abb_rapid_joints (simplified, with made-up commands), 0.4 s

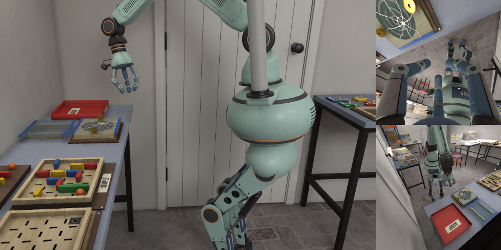R joints -15 38 87 11 64 124, 442 184 149, -33 13 -93, -42 -91 2, 35, tips 0 -26 147, 22 13 147, -22 13 147. Torso joints 268. Base. Camera -327 1221 457, 41 -85 -34, -90 -44 2
MoveAbsJ [-15.4,38.3,87.1,11.5,64.0,124.1], v10, fine, tool0;
g_MoveTo 35.4;
Set_thumb [0.0,-26.3,146.6];
Set_index [22.1,12.5,146.7];
Set_middle [-22.1,12.7,146.6];
Set_torso [267.8];
Set_base [0.0,0.0,0.0];

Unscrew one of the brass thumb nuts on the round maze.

MoveAbsJ [-23.7,42.7,78.6,-1.5,53.7,159.5], v300, fine, tool0;
g_MoveTo 36.4;
Set_thumb [0.0,-26.3,146.7];
Set_index [22.8,12.8,146.9];
Set_middle [-22.9,13.1,146.9];
Set_base [-0.1,0.1,0.0];
